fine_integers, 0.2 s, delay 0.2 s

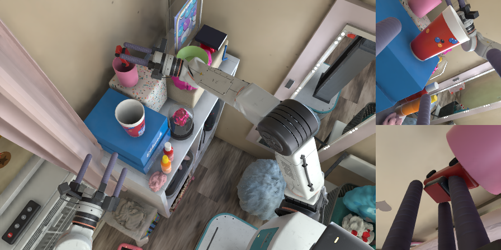R 805 -328 352, 93 32 17, 15 10 -98, 38. L 658 -8 295, 26 -96 -11, -37 -20 91, 116. Camera 375 87 1094, 16 -36 -92, -88 -48 4
80461,-32753,35208,-11774,8857,-9865,3804,65802,-794,29516,16968,-1335,5111,11600

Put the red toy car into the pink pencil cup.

80550,-32819,33550,-11775,8869,-9856,6011,65846,-820,29498,16967,-1336,5110,11600
